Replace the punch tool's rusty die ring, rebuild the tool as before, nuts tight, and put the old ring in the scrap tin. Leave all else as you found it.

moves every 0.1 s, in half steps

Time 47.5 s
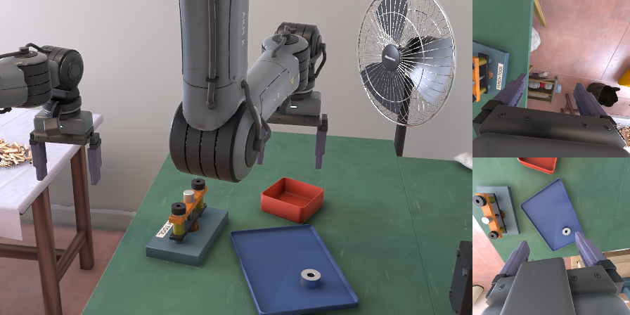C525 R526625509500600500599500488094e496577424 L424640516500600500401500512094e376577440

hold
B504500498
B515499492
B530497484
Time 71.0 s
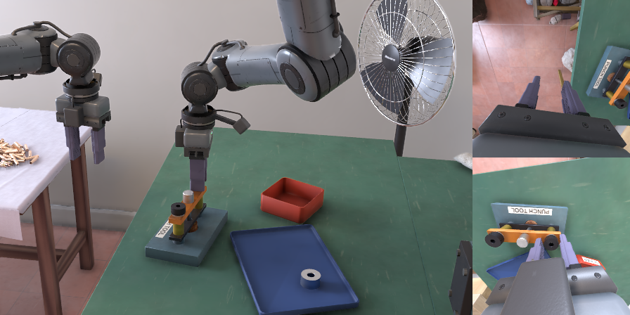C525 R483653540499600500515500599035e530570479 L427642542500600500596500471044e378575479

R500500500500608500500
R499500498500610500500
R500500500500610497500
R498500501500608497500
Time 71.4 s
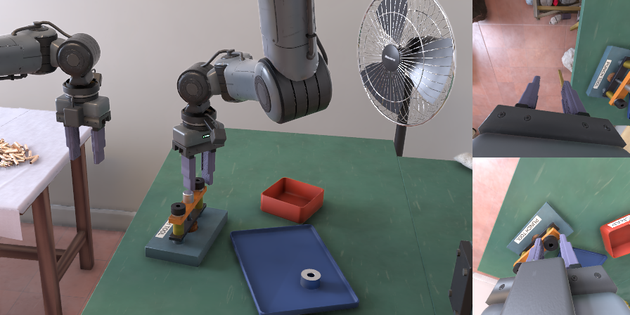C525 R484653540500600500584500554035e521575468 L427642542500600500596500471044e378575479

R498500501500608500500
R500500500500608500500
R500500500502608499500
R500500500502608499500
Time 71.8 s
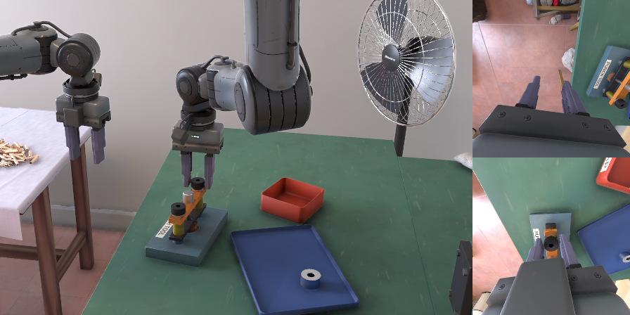C525 R483653540500600499597500474035e514576460 L427642542500600500596500471044e378575479

R500500500502608499500
R500500500502608499500
R501500502500608500500
R500500503500610500500
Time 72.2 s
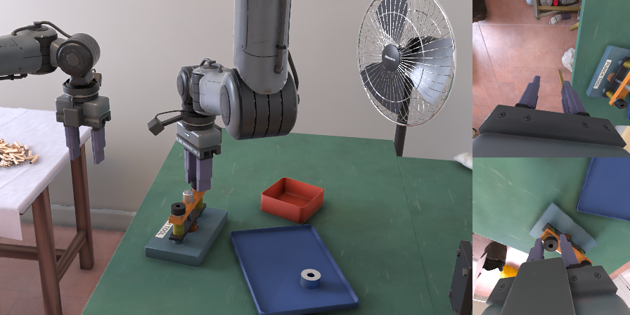C525 R483653540500600500546500411035e508577455 L427642542500600500596500471044e378575479

R498500501502610499500
R500500500502600499500
R502500499500562500500
hold
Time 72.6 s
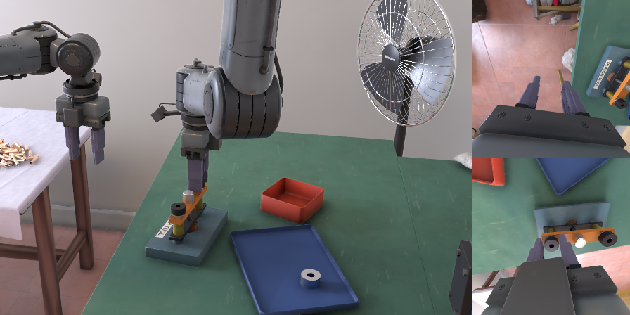C525 R483653540499600500479500402035e503577455 L427642542500600500596500471044e378575479

hold
R500500500500500497482
hold
R500500500500498500500
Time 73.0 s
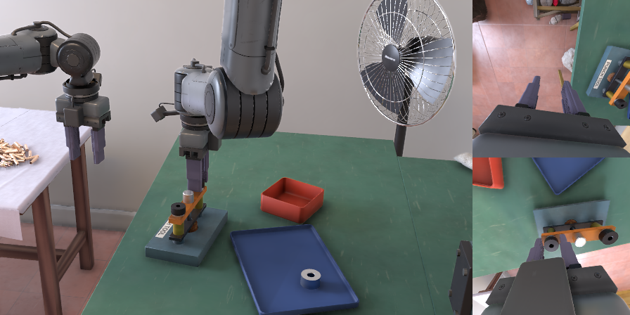C525 R483653540500600500477500403035e504577455 L427642542500600500596500471044e378575479

hold
hold
hold
hold
hold
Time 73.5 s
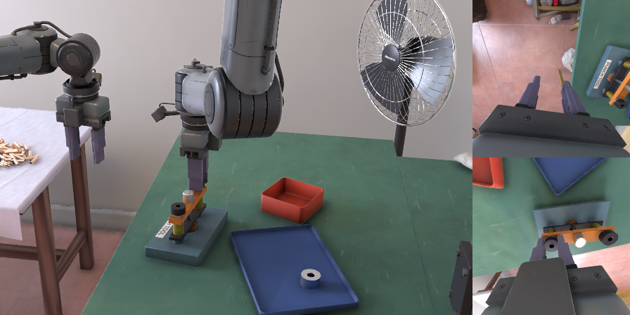C525 R483654540500600500478500402026e504577455 L427642542500600500596500471044e378575479

R500498500500454500500
R500498500500408500500e527500502
R500498500500392500500
R500498500500390500500
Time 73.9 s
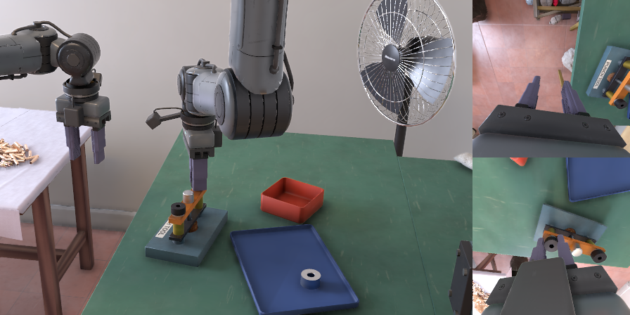C525 R483654540500600500532500405026e508577455 L427642542500600500596500471044e378575479

R500498500500388500500
R500498500500390500500
R500498500500390500500
R500498500500390500500e529498528
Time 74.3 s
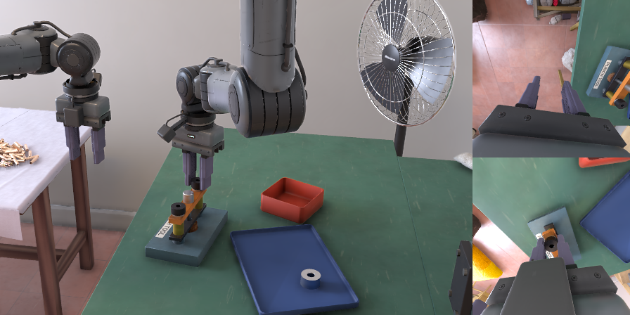C525 R483653540500600500592500461026e513576458 L427642542500600500596500471044e378575479

R502498499500390500500
R502498499500390500500
R502498499500390500500
R502498499500390500500
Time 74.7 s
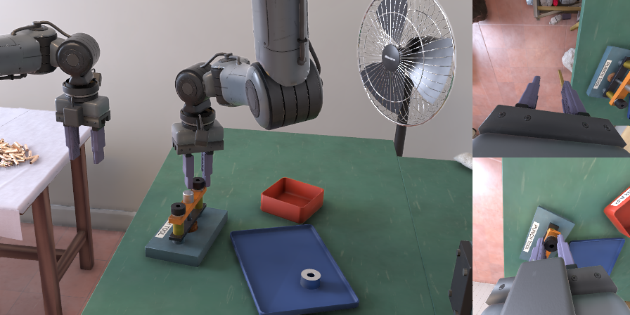C525 R483653540500600500591500542026e519575466 L427641542500600500596500471044e378575479

R502498499500390500500
R503498500500390500500
R503498500500390500500
R503498500500390500500
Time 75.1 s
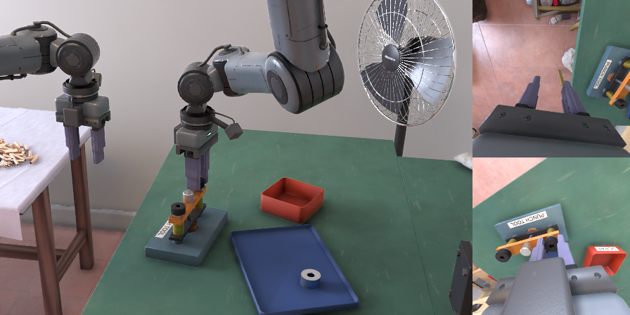C525 R483653540500600500529500596026e528571476 L427642542500600500596500471044e378575479

R503498500500390500500
R503498500502390499500
R503498500502392499500
R504498502500392500500
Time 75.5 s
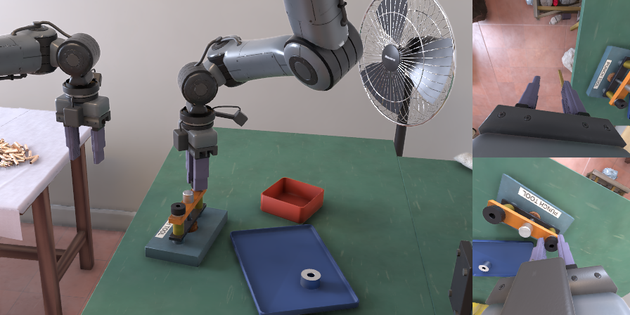C525 R483653540500600500449500586026e535565487 L427642542500600500596500471044e378575479

R504498502500390500500
R502498503502390499500
R502498503502390499500
R502498503500390500500
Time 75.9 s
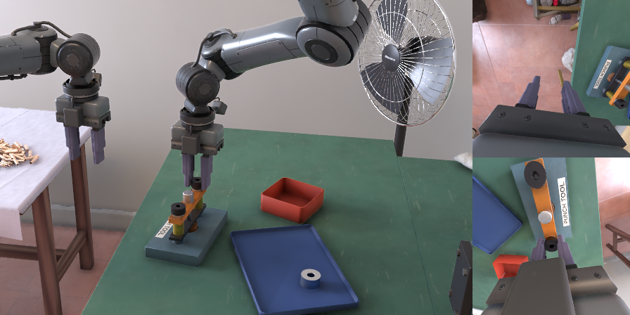C525 R483653539500600500402500519026e539559496 L427642542500600500596500471044e378575479

R502498503500390500500
R502498503501390502500
R501498502501390502500
R500498503500390500500
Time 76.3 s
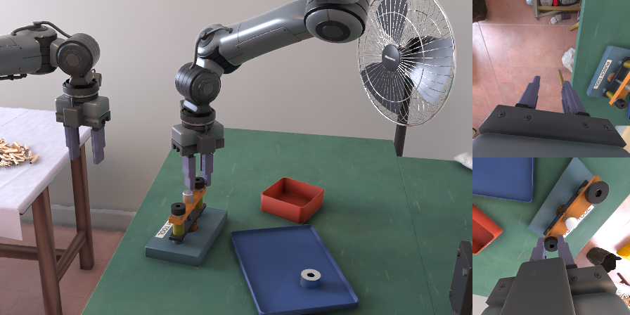C525 R483653539500600500420500440026e541552504 L427642542500600500596500471044e378575479

R500498503500390500500
R500498503501392502500
R500498500501390502500
R500500500500392500500
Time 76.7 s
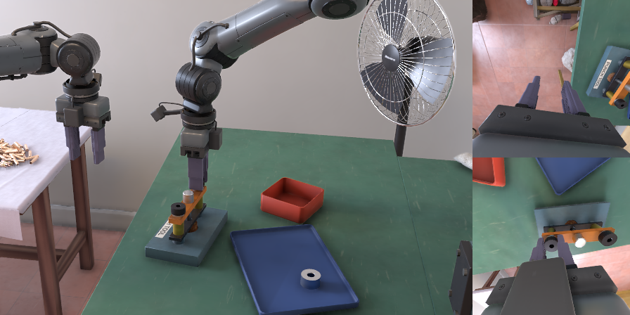C525 R483653540500600500491500400026e541544512 L427642542500600500596500471044e378575479

R498500501500396500500
R498500501500408500510
R500498500500444500508
hold
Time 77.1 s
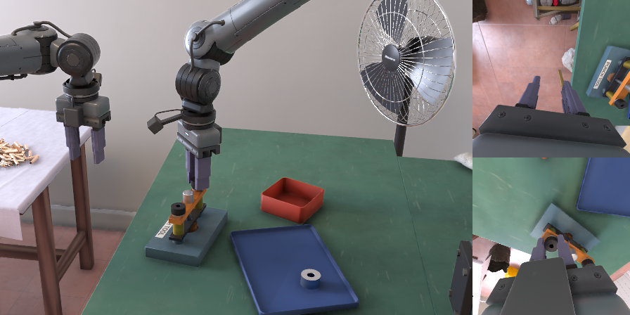C525 R483653540500600500553500415026e539538518 L427642542500600500596500471044e378575479

hold
hold
hold
hold
hold
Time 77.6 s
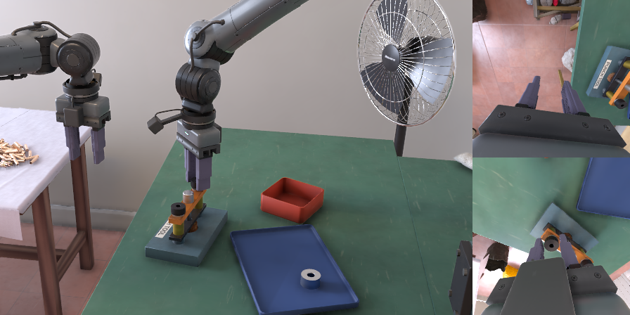C525 R483653540500600500553500415034e539538518 L427642542500600500596500471044e378575479

R500500500500546500500
R500500500500592500500e512534466
R502502499500608500500
R502502499500610500500
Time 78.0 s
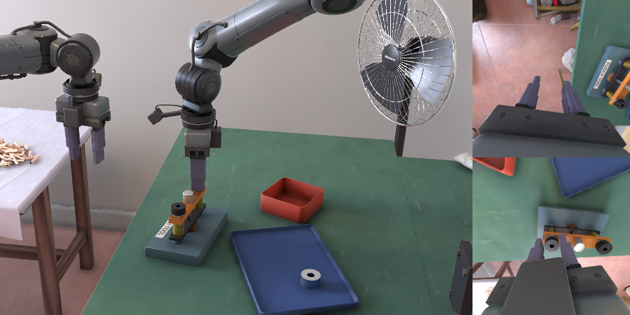C525 R483653540500600500490500400034e541543513 L427642542500600500596500471044e378575479

R500500500500610500500
R500500500500610500500
R500500500500608500500
R500500500500610500500
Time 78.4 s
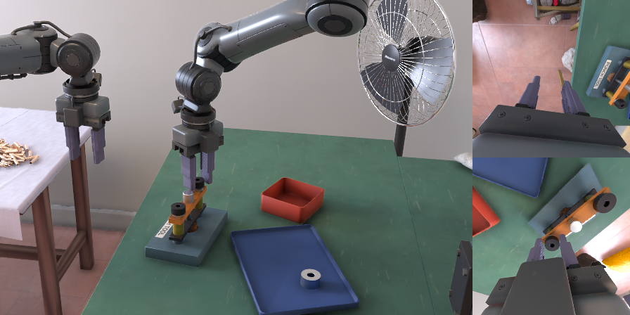C525 R483653540500600500419500441034e541551505 L427642542500600500596500471044e378575479

R500500500500610500500
R500500500500608500500
R500500500500608500500
R500500500500610500500
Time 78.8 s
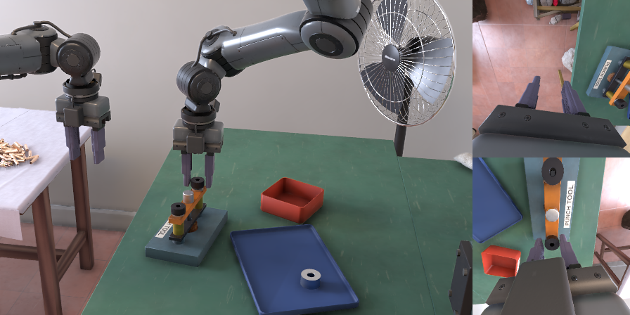C525 R483653540500600500402500520034e540557497 L427642542500600500596500471044e378575479

R500502500500610500500
R498502501500608500500
R500500500500608500500e479534456
R500500500500610500500
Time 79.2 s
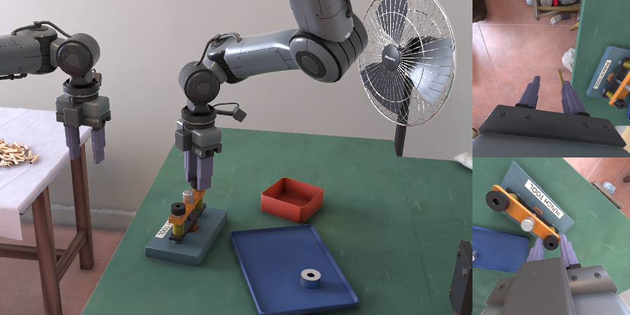C525 R484653540499600500449500586034e536564488 L427642542500600500596500471044e378575479

R499500498500610500500
R498500501500610500500
R500500500499610498500
R500500500499608498500
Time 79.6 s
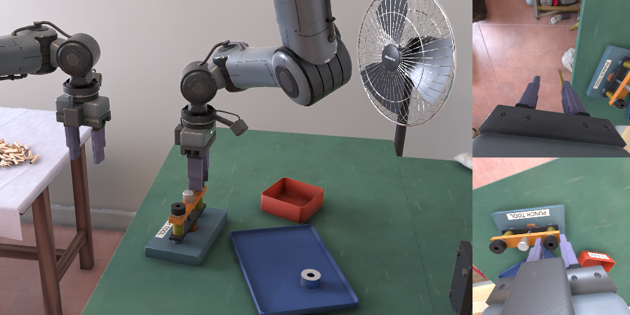C525 R483653540500600499531501595034e529570479 L427642542500600500596500471044e378575479

R498500501502608499500
R500500500502610499500
R499500498500608500500
R500500500500608500500
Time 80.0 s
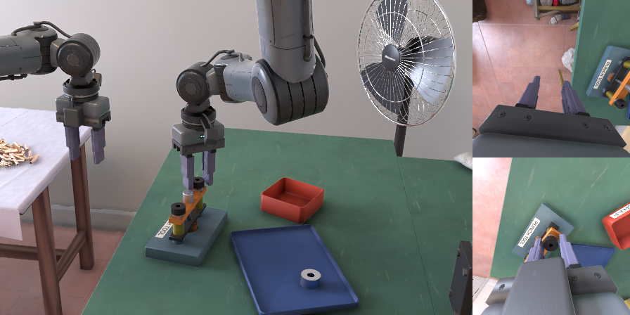C525 R483653540500600500591501541034e521575468 L427642542500600500596500471044e378575479

R500498500502608499500
R500500500502608499500
R498500501500608500500
R498500501500608500500
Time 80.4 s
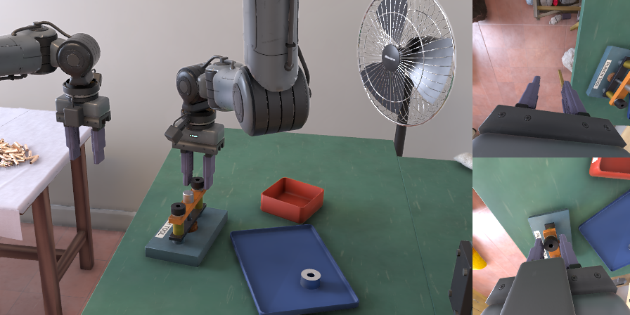C525 R483653540499600499591500459034e514576460 L427642542500600500596500471044e378575479

R500500500502608499500
R502500499502608499500
R500500500502608499500
R500500503500608500500
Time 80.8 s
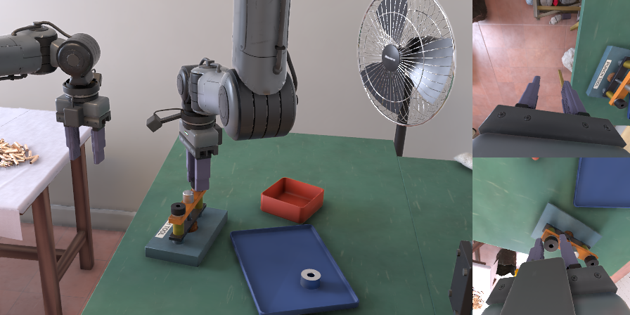C525 R483653540500600500531500405034e509577455 L427642542500600500596500471044e378575479

R501500502500608500500
R500500500500602500500
R500500500502562499500
R500500500500520497500
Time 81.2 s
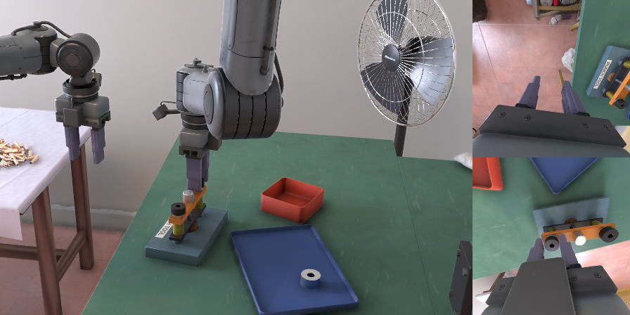C525 R483653540500600500473500404034e504577454 L427642542500600500596500471044e378575479

hold
R501500502500500500482
R500500500
hold
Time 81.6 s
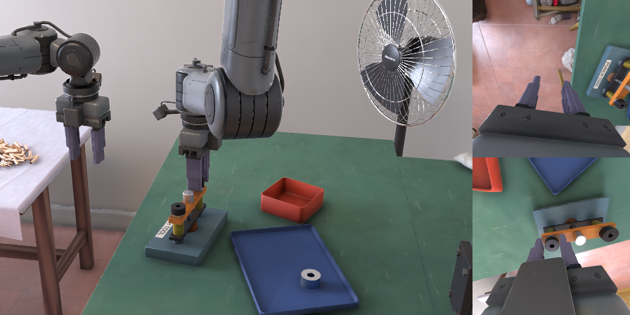C525 R483653540500600500472500404034e504577455 L427642542500600500596500471044e378575479

R500500500500498500500
hold
hold
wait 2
R500500500500454500500
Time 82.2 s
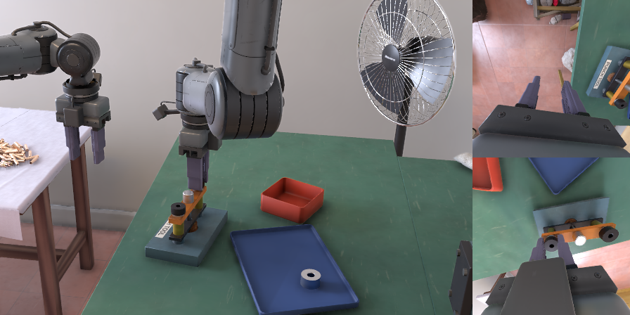C525 R483653540500600500473500404027e504577455 L427642542500600500596500471044e378575479

R500498500500408500500
R501498502500392500500
R500498500500390500500e527500509
R500498500500390500500
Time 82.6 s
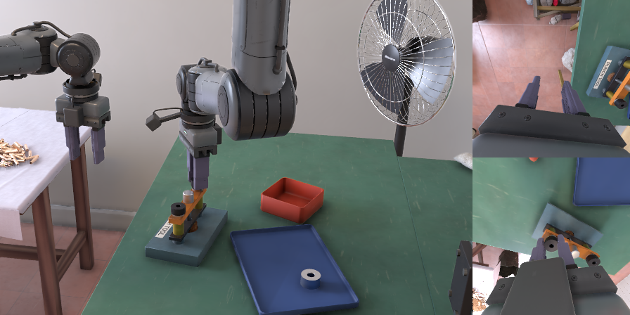C525 R483653540501600500547500412027e510577456 L427642542500600500596500471044e378575479

R500500500498392501500
R500500500498392501500
R500498500500392500500
R500498500500392500500e526496531
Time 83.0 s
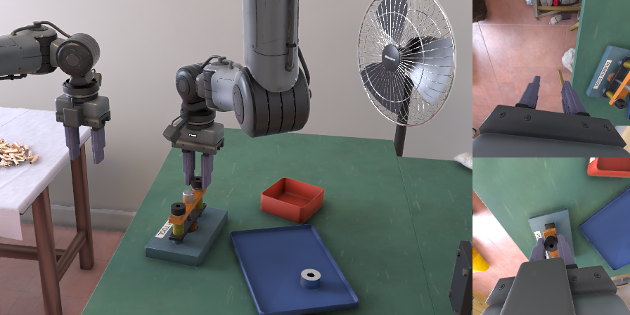C525 R483653540500600501597500476027e514576459 L427642542500600500596500471044e378575479

R500500500498392501500
R501498502498390501500
R500498500500390500500
R500500500500392500500
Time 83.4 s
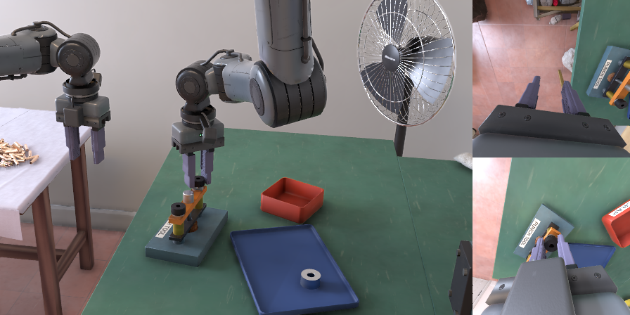C525 R483652540500600501583500556027e521575467 L427642542500600500596500471044e378575479

R500498500500394500500
R500498500500408500500
R500500500500428500500
R502500499497460500500
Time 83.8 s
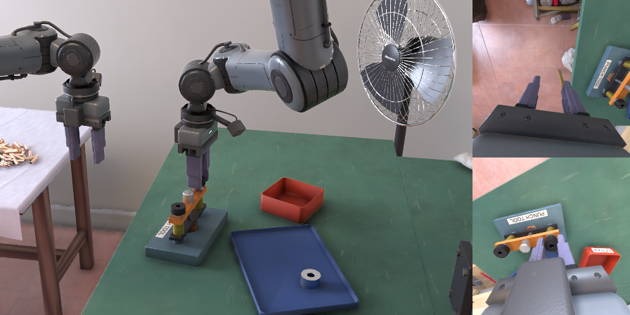C525 R483652540500600501527499596027e528571476 L427642542500600500596500471044e378575479

hold
R498500501500500500500
hold
hold
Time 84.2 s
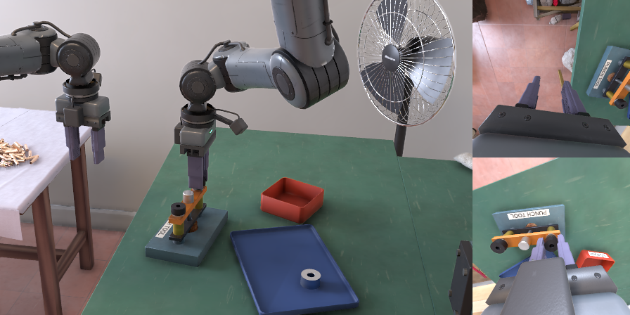C525 R484652540500600500522500598027e528571477 L427642542500600500596500471044e378575479

R503484498500510500500
R511474492500520500500
R533484477500538500500
R558502464500556500500e522506440
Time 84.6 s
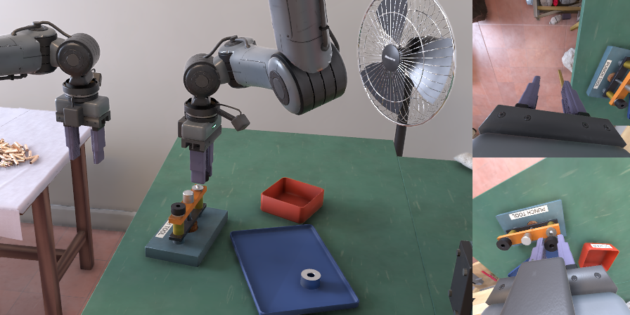C525 R487649538500600500537500593027e528572472 L426642542500600500596500471044e378575479

R577520452500570500500
R584532449500580500500
R583542447500584500500
R578550451500580500500
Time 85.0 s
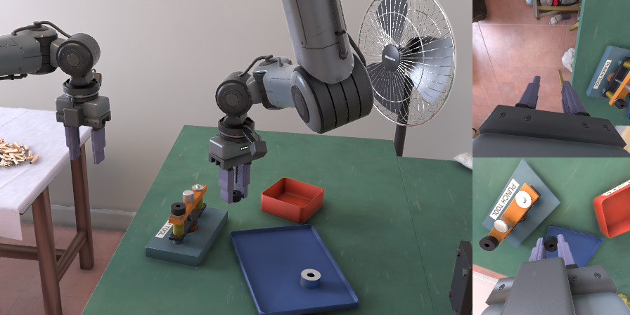C525 R504655526500600500583500556027e535572455 L427642542500600500596500471044e378575479

R565562460500568500500
R551574468502556499500
R529568483502536499500
R512552493502518499500
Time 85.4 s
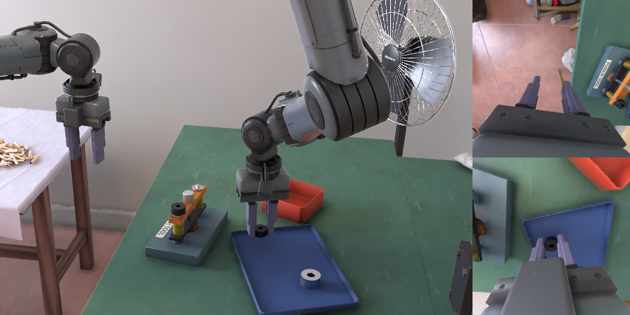C525 R516670519500600500598500517027e538571448 L427642542500600500596500471044e378575479

R501534502
R498520501500502500513
R500510500
hold
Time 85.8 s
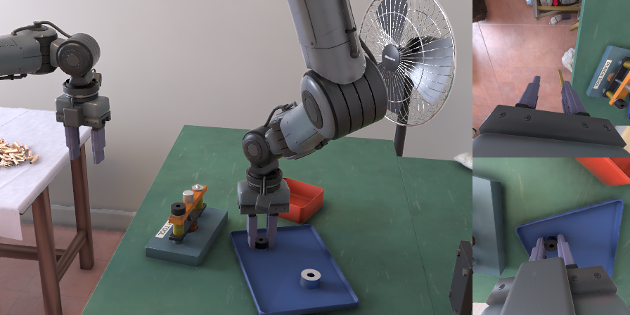C525 R516675520500600500599500514027e537571449 L427642542500600500596500471044e378575479

hold
hold
hold
hold
hold
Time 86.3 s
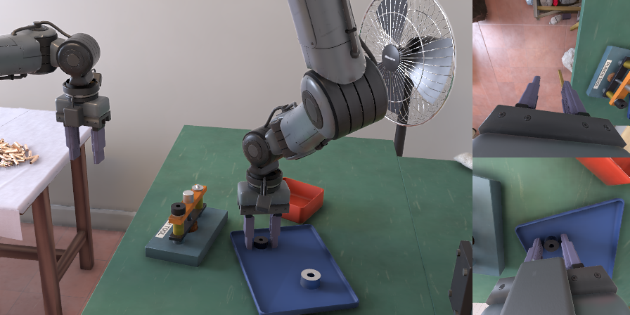C525 R516676519500600500599500514040e537571449 L427642542500600500596500471044e378575479

R500484500
R497466500500502500500
R493454498500512500500
R489446498500528500500
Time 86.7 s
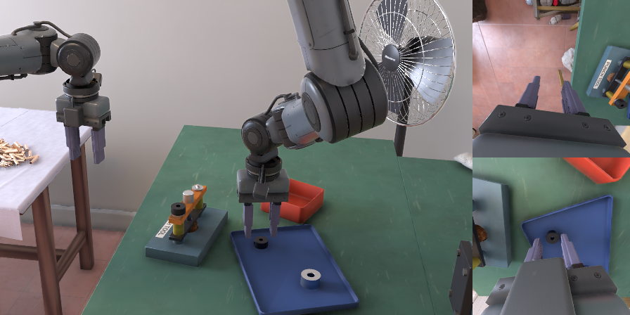C525 R515668519500600500600500507040e537571446 L427642542500600500596500471044e378575479

R479446499500556500500
R470452497500580500500
R460458493498596501500
R454462492500604500500
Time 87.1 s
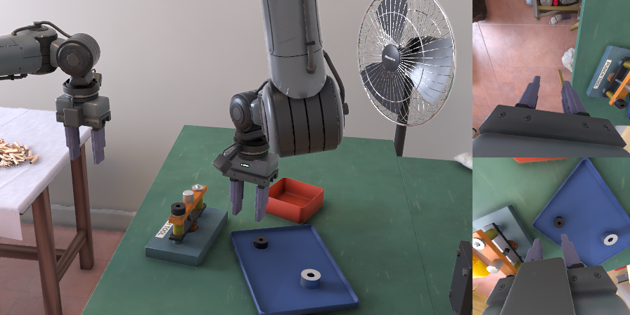C525 R508657518499600500585501447040e522574437 L427642542500600500596500471044e378575479

R452466493500608500500
R450470493500608500500
R445474494500608500500
R447478493499608498500
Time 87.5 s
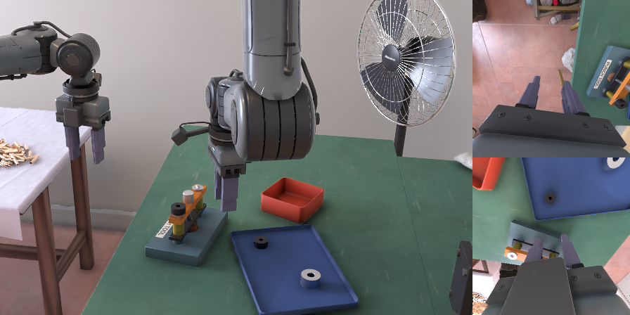C525 R496651517499600500518500402040e513573431 L427642542500600500596500471044e378575479

R447478493499608498500
R445478494500608500500
R445480494500608500500
R445484494500606500500e513504520
